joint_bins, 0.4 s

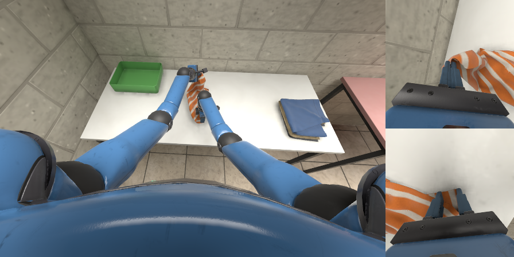R joints -21 36 49 0 -85 -80, 601 -15 14, 0 0 -100, -98 -19 0, 33. L joints -11 46 46 14 -38 91, 844 34 192, 77 -30 -57, -61 -9 -78, 2. Torso joints 706. Base. Head 5 62. Camera 94 6 813, 47 4 -88, 9 -100 0

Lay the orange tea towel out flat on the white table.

128 128 132 129 124 128 86 128 127 131 127 127 129 8 128 128 128 128 128 128
